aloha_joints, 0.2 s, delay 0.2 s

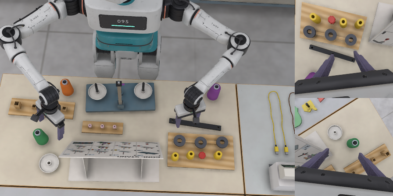R joints 101 46 -104 90 -96 82 -95, 554 -301 154, 17 -15 -97, -65 -76 1, 116. L joints 92 59 -100 102 -94 80 -116, 477 313 105, 7 2 -100, 34 -94 1, 76. Torso joints 356. Base. Camera 1084 93 1677, -42 2 -91, -4 100 4
[1.614, 1.025, -1.742, 1.781, -1.643, 1.395, -2.031, 0.59, 1.754, 0.796, -1.818, 1.563, -1.671, 1.439, -1.659, 0.90, 0.356, 0.000, 0.000, 0.000]

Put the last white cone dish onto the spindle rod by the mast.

[1.595, 1.078, -1.768, 1.527, -1.612, 1.346, -2.309, 0.59, 1.703, 0.767, -1.804, 1.384, -1.698, 1.303, -2.073, 0.90, 0.356, 0.000, 0.000, 0.000]
